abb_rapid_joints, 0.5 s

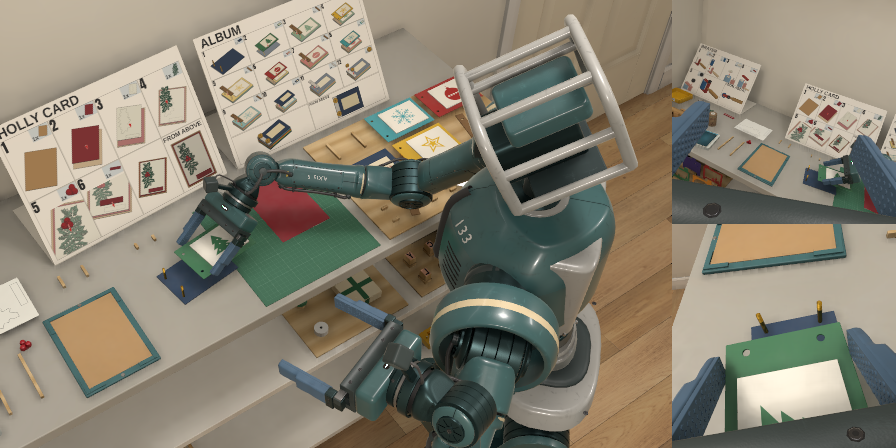R joints 37 12 -22 71 -121 63 -47, 625 -65 880, 43 68 -59, 85 -53 1, 94. L joints 8 60 78 138 -76 87 18, 272 359 1326, 93 -35 -7, -35 -94 1, 110. Torso joints 413. Base. Camera 100 991 2287, 15 -64 -75, -97 -24 1
T_ROB_R: MoveAbsJ [37.0,11.5,-21.5,71.0,-120.7,62.6,-47.3], vmax, fine, tool0;
T_ROB_R: g_MoveTo 93.9;
T_ROB_L: MoveAbsJ [7.9,59.6,78.2,138.1,-75.6,87.2,17.6], vmax, fine, tool0;
T_ROB_L: g_MoveTo 110.0;
Set_torso [412.9];
Set_base [0.0,0.0,0.0];

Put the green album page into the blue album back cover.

T_ROB_R: MoveAbsJ [38.4,9.9,-22.6,68.8,-121.7,61.4,-46.9], vmax, fine, tool0;
T_ROB_R: g_MoveTo 84.0;
Set_base [-0.2,-0.1,0.0];
